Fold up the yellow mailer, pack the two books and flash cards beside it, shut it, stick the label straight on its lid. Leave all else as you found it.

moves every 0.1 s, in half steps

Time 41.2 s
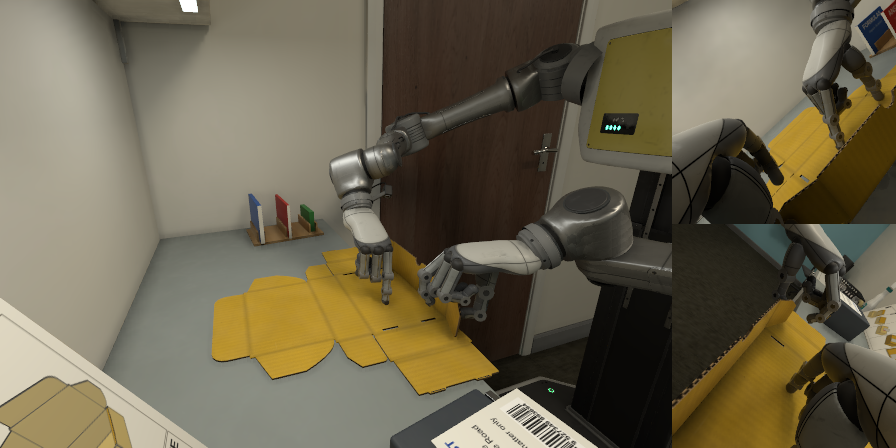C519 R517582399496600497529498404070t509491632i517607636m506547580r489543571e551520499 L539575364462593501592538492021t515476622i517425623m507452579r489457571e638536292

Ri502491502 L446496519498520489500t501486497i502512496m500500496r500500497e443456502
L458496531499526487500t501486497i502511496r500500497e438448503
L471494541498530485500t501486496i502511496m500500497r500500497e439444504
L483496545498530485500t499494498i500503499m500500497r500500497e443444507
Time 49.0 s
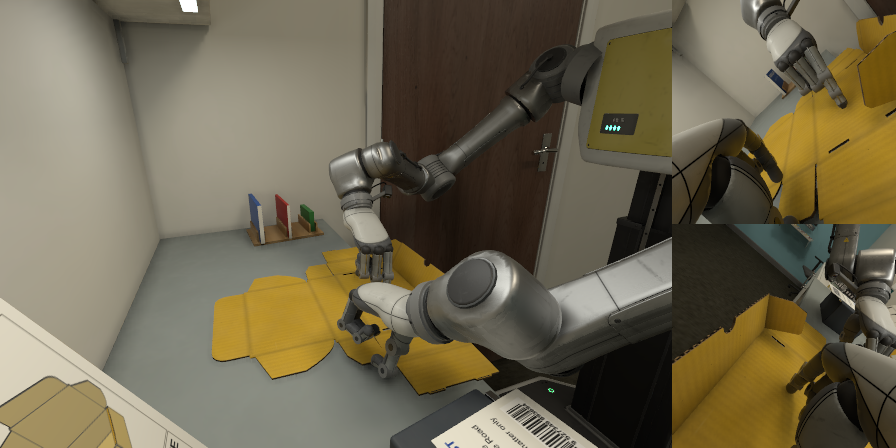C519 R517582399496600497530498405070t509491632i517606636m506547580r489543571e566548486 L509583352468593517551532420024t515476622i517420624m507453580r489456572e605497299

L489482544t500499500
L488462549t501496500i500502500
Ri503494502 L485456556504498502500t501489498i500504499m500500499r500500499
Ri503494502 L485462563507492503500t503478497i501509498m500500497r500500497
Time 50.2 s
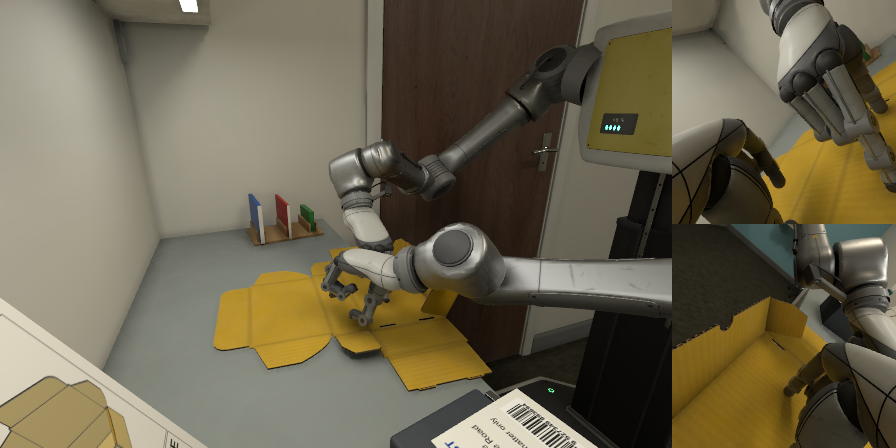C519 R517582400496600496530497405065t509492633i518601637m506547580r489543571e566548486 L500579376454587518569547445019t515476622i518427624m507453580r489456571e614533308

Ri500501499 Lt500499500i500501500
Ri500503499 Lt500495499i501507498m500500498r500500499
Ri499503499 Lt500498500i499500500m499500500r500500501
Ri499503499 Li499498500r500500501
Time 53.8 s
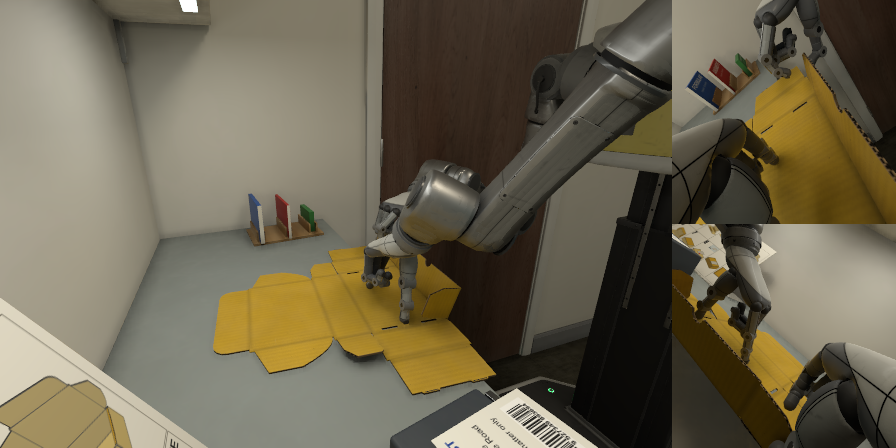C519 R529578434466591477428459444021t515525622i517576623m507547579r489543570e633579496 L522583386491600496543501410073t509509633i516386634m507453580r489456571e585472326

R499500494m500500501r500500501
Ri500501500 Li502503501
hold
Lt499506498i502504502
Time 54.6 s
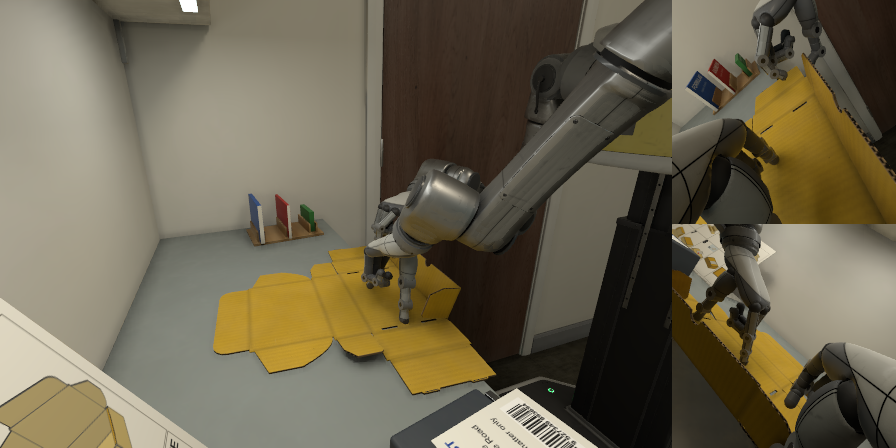C519 R528577433466591478427460445023t515523623i517578623m507547580r489543571e631579494 L522583386491600497543501410072t509508634i516386634m507453580r489456571e585472326

R465476477502500496500t500504499i500497499m500500499r500500499 Lt499507498i502506502
R461480467506490494500t501508498i501494498m500500497r500500497
R467484457506482491500t501513497i502489497m500500496r500500497 Li502506502
R479488450508476490500t501514497i502489497r500500497 Li502507502
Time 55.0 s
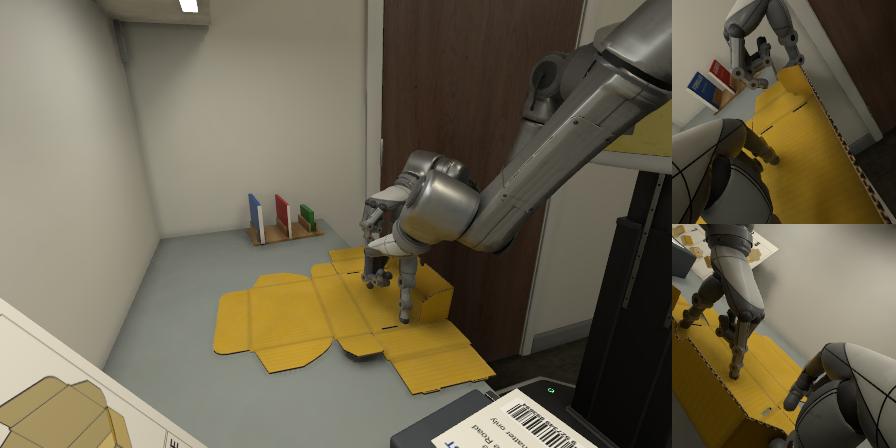C519 R521573427472594479428465440014t516529621i518571621m507547577r489543569e616577494 L522583386491600497543501410073t509509633i516387634m507453580r489456571e586473326

R494492445510470489500t501517495i502486495m500500497r500500497 Li502508502
R505496447512468488500t500509497i501494497m500500497r500500497 Li502509503
R512500462510472489500t499494503i499506505m500500502r500500504 Li502510503
R514502473508478490500t498492504i498508506m500500506 Li503512503
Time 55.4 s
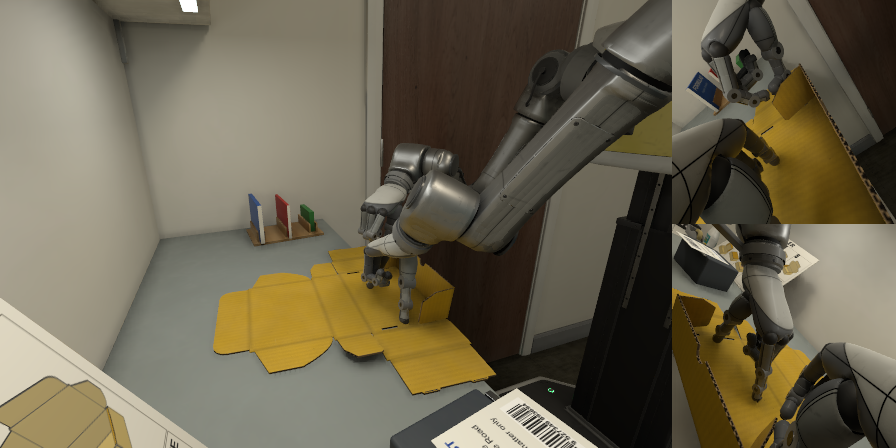C519 R522573417483597482441475423000t518540619i520563619m507547575r489543567e602572495 L522583386491600497543501410073t509510633i516388634m507453580r489456571e586473325

R514504480506482491500t498491504 Lt500505498i503512503
R514504480507482493500t500499502i500499501 Li503513503
R516504481507480493500t500502500i500498499 Lt500503499i503514504
R518504484507478493500t501508498i501493498m500500498r500500498
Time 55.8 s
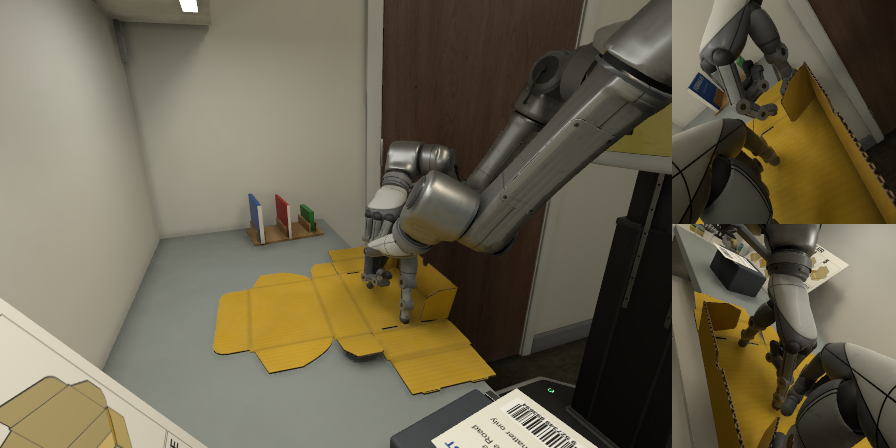C519 R525574413491599486451483414007t517533623i518567624m507547580r489544571e595569496 L522583386491600498543502410074t509511632i516388634m507453580r489456571e586473325

R519506486507478493500t501514495i502488495m500500496r500500497 Lt500501500
R519506486507480493500t501511496r500500497 Lt500500499
R527506486504486495500t500509497i501492497m500500497r500500497 Lt500499500
R527502491t498491503i498508504m500500502r500500503
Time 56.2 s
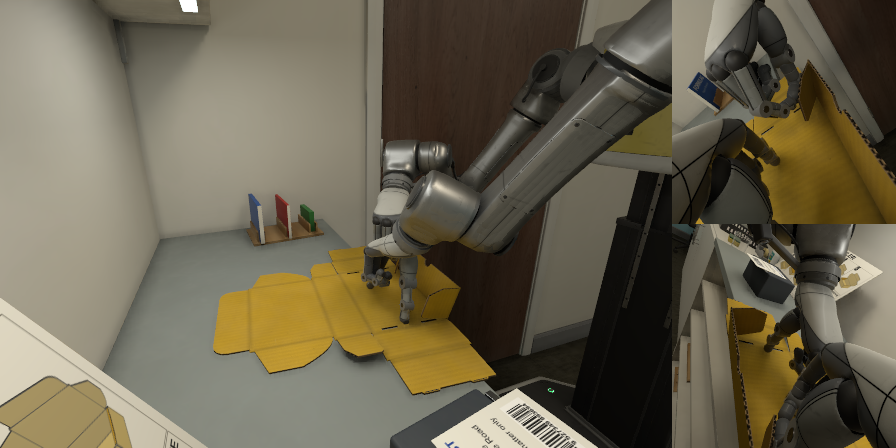C519 R530575411497599489463489408000t519544619i520557620m507547575r489544567e592566496 L522583386491600498543502410074t509511632i516388634m507453580r489456571e586473325

R506492499498508501500t498489504m500501504 Lt500497501
R481480507494518506500t498489504i499507503 Lt501496501
R471476511493522507500t498491502i499504501m500500502 Lt501495501
R473470514491522508500m500500501e512510488 Lt501496501
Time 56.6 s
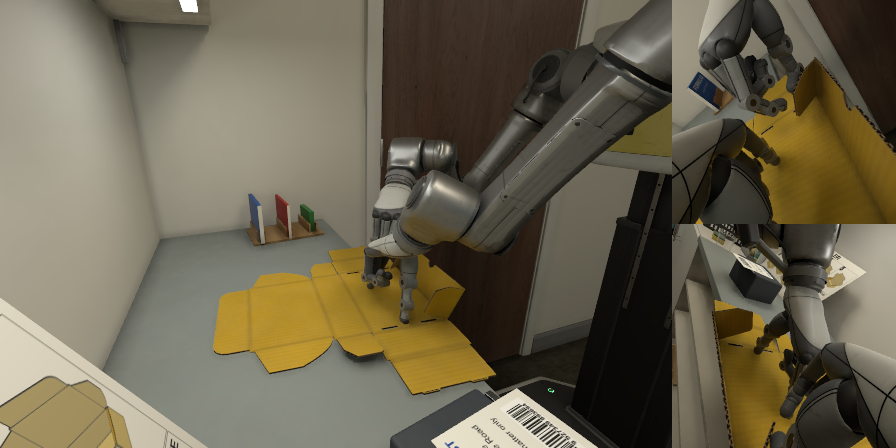C519 R528572412493599486455485412008t517532624i519566624m507547579r489544571e594568496 L522583386491600497543501410072t509509632i517388634m507453580r489456571e586473325

R481448519491524508500t499494500i499504500
R491436520491524508500t500499499
R497456511494516506500t501502499
R499484503i500501500
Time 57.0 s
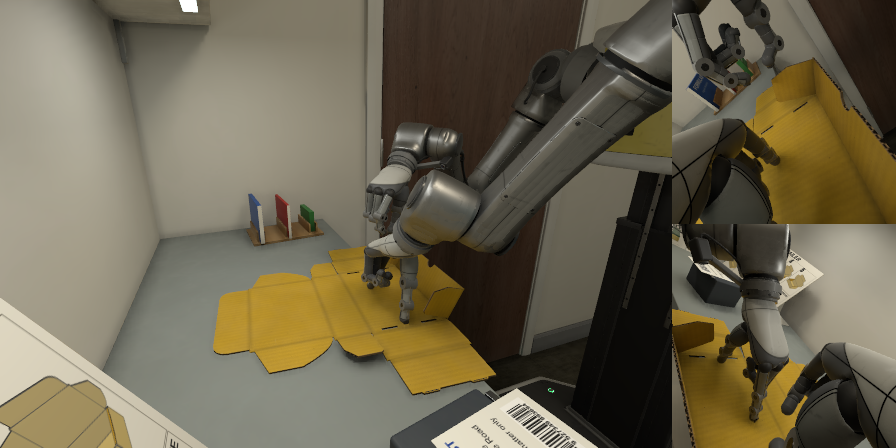C519 R525562416485597482443477421013t516529623i518569624m507547580r489544571e595569494 L522583386491600497543501410072t509509633i517388634m507453580r489456571e586473325

Rt501503499
R501500497 L505522492
hold
hold
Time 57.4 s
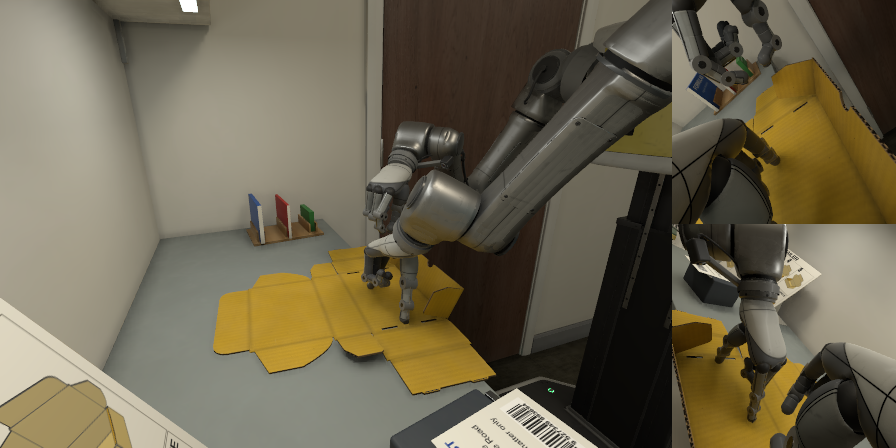C519 R525561416485597482443477422011t517532622i518570624m507547580r489544571e595569494 L522583386491600497543501410072t509509633i517388634m507453580r489456571e586473325

R502500499
hold
hold
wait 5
R512502497494512506500t500499500i500501500
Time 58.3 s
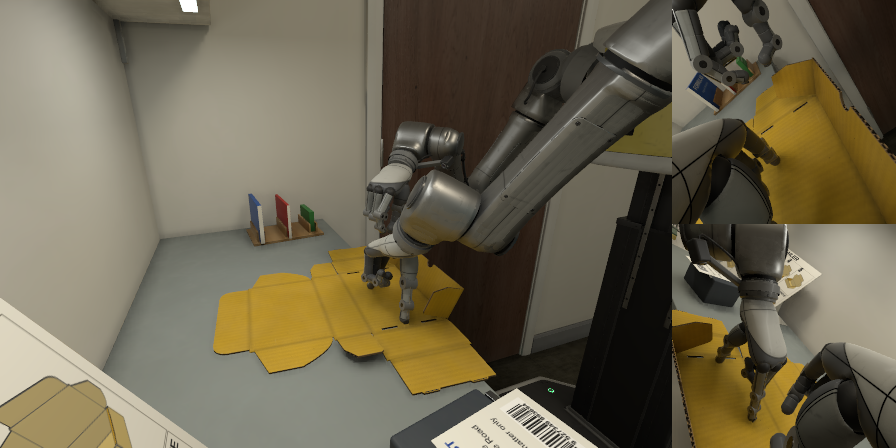C519 R525561416484597482442476422011t517532622i518570624m507547580r489544571e595569494 L522583386491600497543501410072t509509633i517388634m507453580r489456571e586473325

R527504498488524512500t500498500i500502500
R536504497488530515500t499495500i499505499 Li502514503
R536504497488532515500t500498500i500501499
R540510501491532512500t499496500i499503500e592530474
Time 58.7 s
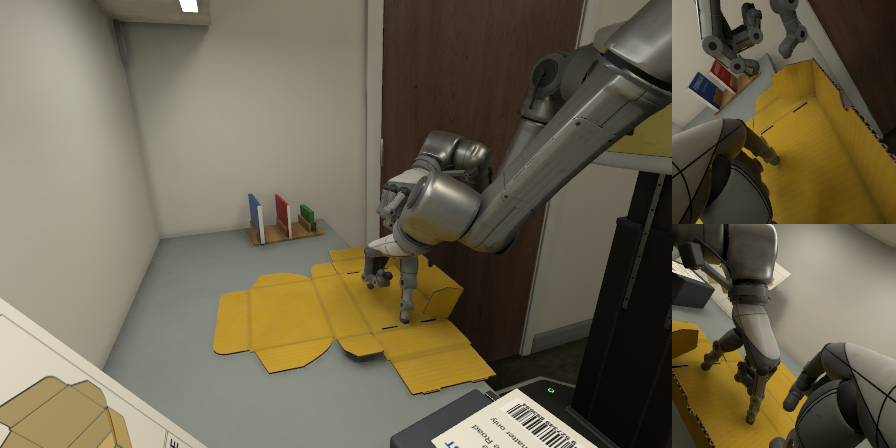C519 R531562416471593477430463439016t516528622i518573623m507547580r489544571e612577489 L522583386491600497543501410072t509509633i517388634m507453580r489456571e586473325

R546522507494532509500i499503500e585520493
R540544508496530505500e575512515
R525562506498526501500e553504526
R496548498e515500517 Li501515504
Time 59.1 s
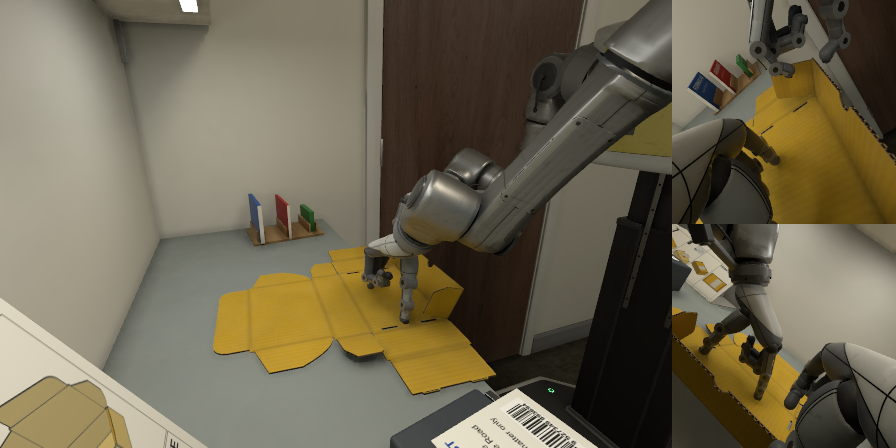C519 R538572417464591482420460455020t516526622i517576623m507547580r489544571e628579491 L522583386491600497543501410072t509509633i517388634m507453580r489456571e586473325

R471522492500504500500e481498500
R459506487e464496491
R462498488500498500500
R480470491502488499500
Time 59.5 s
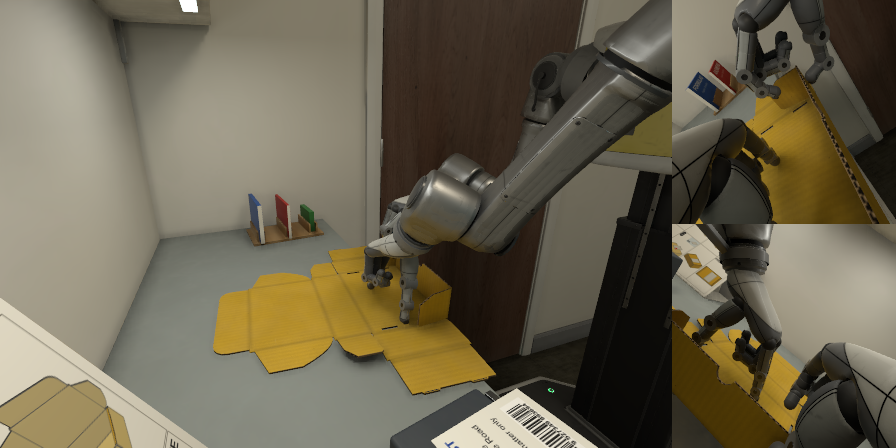C519 R530572415464592481420460455021t515524622i517576623m507547580r489544571e622579491 L522583386491600497543501410072t509509633i516388634m507453580r489456571e586473325

R495444496503478501500
R484456508504468502500
R464484515505464504500
R453498519505462504500 Li502514503
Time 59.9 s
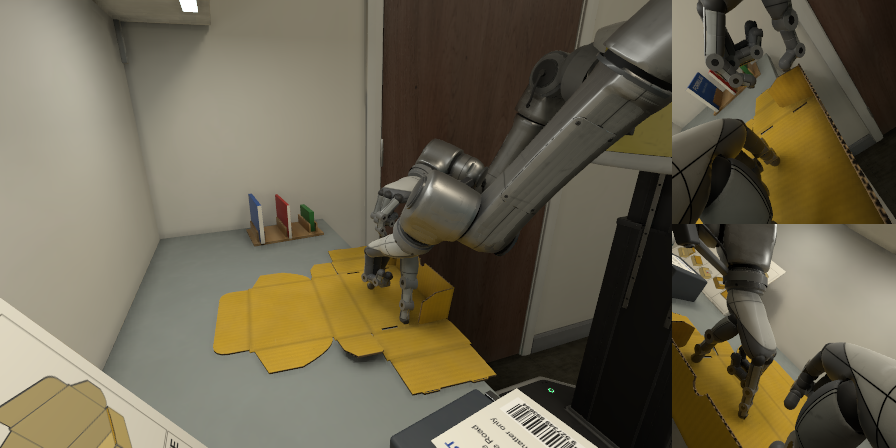C519 R525565417467592477434460436020t516525622i517576623m507547580r489544571e608573501 L522583386491600497542501409072t509509633i516388634m507453580r489456571e586473325

R450498519505462504500
R452498518505462504500
R452500518505462504500
R453500519504462502500
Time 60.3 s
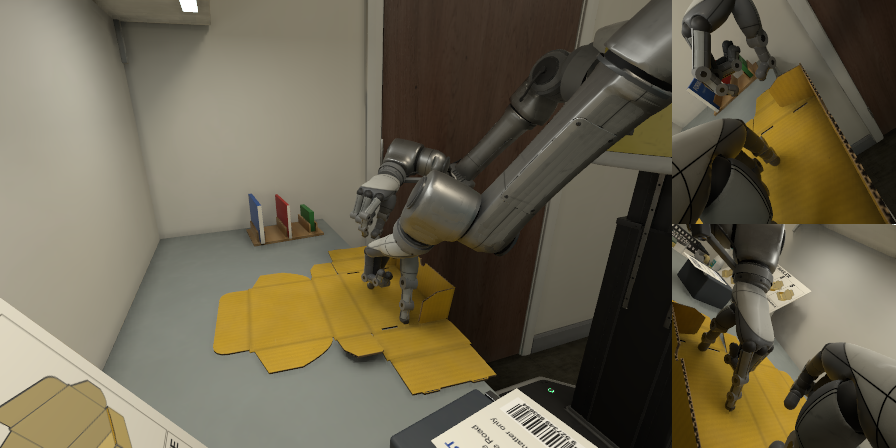C519 R515566420471592472455462419020t516525622i517576623m507547580r489544571e593559517 L522583386491600497543502410072t509509633i516388634m507453580r489456571e586473325

R453500519502462503500
R452500518503462505500
R451506516505462504500t500498500i500501500
R441518515505466501500e435426505
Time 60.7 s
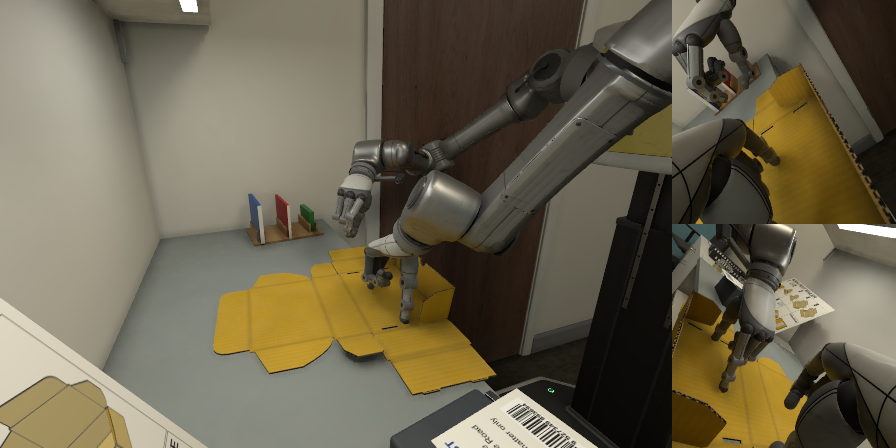C519 R505567424477592468481464409021t515524622i517577623m507547580r489544571e579541527 L522583386491600497543502410072t509509633i516388634m507453580r489456571e586473325

R431532514507468500500i500502500e437448478
R426552510509472499500t500497500i500503500
R429564503509478499500
R457562496505488501500
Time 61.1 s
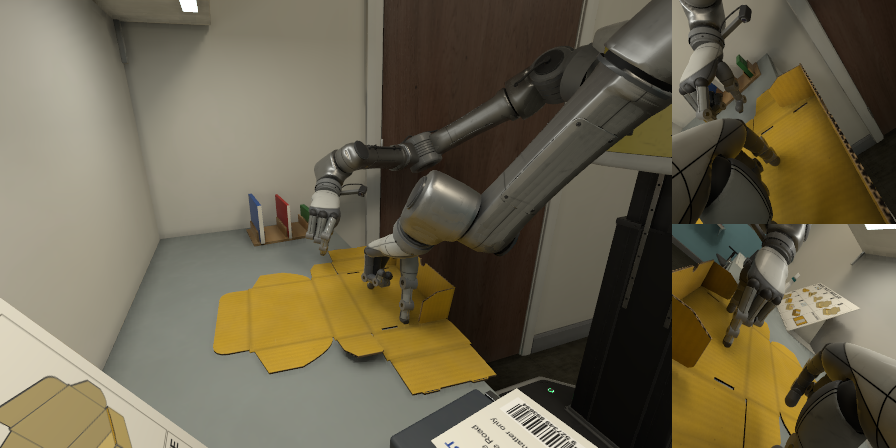C519 R490579426483594469498468405026t515522622i517580623m507547580r489544571e567534519 L522583386491600498543502410072t509509632i516388634m507453580r489456571e586473325

R490548487
R505528481
R507506477
R506496480497498499500 L505522492
